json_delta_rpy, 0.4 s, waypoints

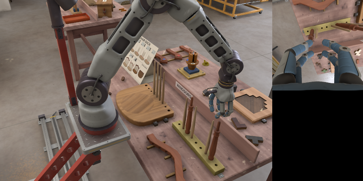R 658 -217 315, 3 6 -100, 18 98 6, 24, tips 19 -20 146, 18 20 146, -18 20 146, -18 -19 146. Base. Camera -4 -823 1012, 34 75 -57, 91 -42 -2

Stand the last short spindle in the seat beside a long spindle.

{"arm": {"position": {"x": -1.3, "y": -5.5, "z": -13.5}, "rotation": {"roll": 0.7, "pitch": 0.3, "yaw": -9.7}, "thumb": {"thumb_x": 0.0, "thumb_y": -0.2, "thumb_z": -0.1}, "index": {"index_x": 0.0, "index_y": -0.1, "index_z": 0.1}, "middle": {"middle_x": 0.0, "middle_y": -0.6, "middle_z": -0.1}, "ring": {"ring_x": 0.0, "ring_y": -0.4, "ring_z": 0.3}}, "base": {"forward": 0.0, "left": -0.1, "turn_left": 0.0}}
